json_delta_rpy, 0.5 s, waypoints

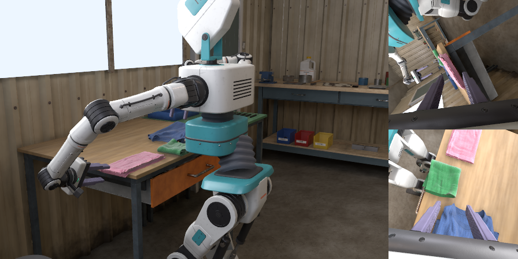R 382 -225 952, 3 32 -95, 99 12 7, 66. L 367 329 816, 3 -97 -22, 36 22 -91, 50. Base. Camera -670 1351 1303, 51 -83 -22, -85 -52 0

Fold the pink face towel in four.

{"right": {"position": {"x": 13.6, "y": -52.2, "z": 8.1}, "rotation": {"roll": 0.9, "pitch": 0.6, "yaw": 2.0}, "grip": 0.57}, "left": {"position": {"x": 4.9, "y": -10.3, "z": -12.0}, "rotation": {"roll": -4.2, "pitch": 18.5, "yaw": 1.2}, "grip": 0.41}}
